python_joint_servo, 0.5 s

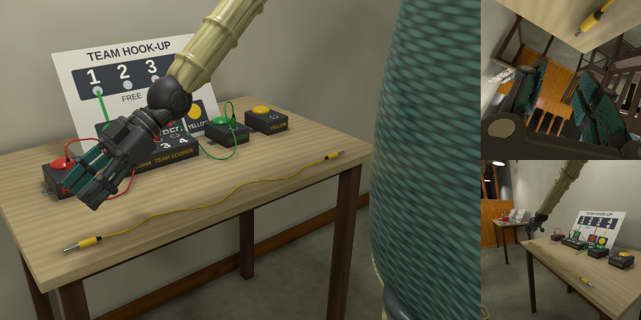R joints 113 -4 55 105 -62 7 160, 538 421 116, -6 84 -54, -97 -17 -16, 46. Torso joints 588. Camera -206 616 513, 73 -53 -43, -60 -80 -1
arm.servo_j([1.974, -0.077, 0.955, 1.831, -1.076, 0.123, 2.786])
arm.gripper.move(0.046)
torso.move(0.588)

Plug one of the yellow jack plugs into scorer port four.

arm.servo_j([1.891, -0.090, 0.889, 1.876, -0.828, 0.411, 2.679])
